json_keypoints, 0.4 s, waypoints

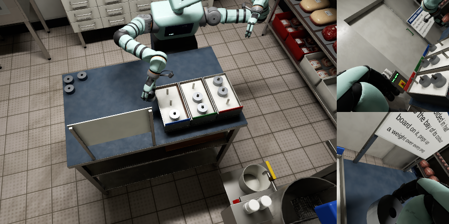R 685 -278 999, -1 0 -100, 65 -76 0, 48, tips 12 9 104, 18 70 105, 3 69 105. L 472 311 1117, 38 -21 -90, -78 45 -44, 24, tips 12 -21 105, 18 -57 105, 4 -57 105. Base. Camera 1411 -333 2075, -49 10 -87, 20 98 0
{"right": {"points": [685.8, -277.3, 1119.1, 662.6, -251.9, 999.2, 706.9, -303.2, 998.9], "thumb": [12.2, 9.2, 104.5], "index": [17.8, 69.8, 105.4], "middle": [3.4, 69.4, 105.3]}, "left": {"points": [425.9, 336.5, 1224.8, 454.6, 320.7, 1107.3, 488.5, 300.9, 1126.3], "thumb": [12.3, -21.0, 104.7], "index": [17.6, -57.1, 105.3], "middle": [3.6, -57.3, 105.2]}, "base": [0.0, 0.0, 0.000]}

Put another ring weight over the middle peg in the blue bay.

{"right": {"points": [715.7, -177.2, 1119.5, 696.4, -158.5, 999.6, 735.6, -194.7, 999.5], "thumb": [14.8, 39.9, 97.6], "index": [16.9, 50.1, 102.3], "middle": [3.5, 56.8, 102.9]}, "left": {"points": [425.3, 337.3, 1224.7, 454.1, 321.4, 1107.3, 488.0, 301.7, 1126.4], "thumb": [12.6, -21.7, 105.0], "index": [17.5, -56.9, 105.3], "middle": [3.6, -57.3, 105.1]}, "base": [0.1, 0.1, -0.001]}
